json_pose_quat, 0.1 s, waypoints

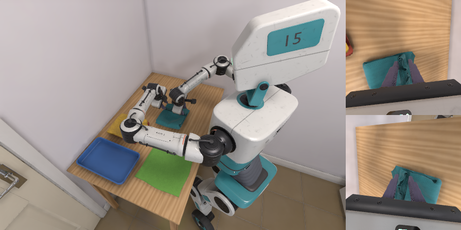R 439 2 864, 22 -42 -88, -41 78 -47, 33. L 558 61 862, 22 -42 -88, 41 -78 47, 33. Base. Camera -118 544 1662, 52 -43 -74, -64 -77 -1
{"right": {"position": [0.439, 0.002, 0.864], "rotation": [0.058, -0.231, 0.942, -0.237], "gripper": 0.033}, "left": {"position": [0.558, 0.061, 0.862], "rotation": [0.237, 0.941, 0.233, 0.059], "gripper": 0.033}, "base": [0.000, 0.000, 0.000]}

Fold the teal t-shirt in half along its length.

{"right": {"position": [0.435, 0.009, 0.861], "gripper": 0.022}, "left": {"position": [0.555, 0.068, 0.859], "rotation": [0.237, 0.942, 0.232, 0.060], "gripper": 0.022}}
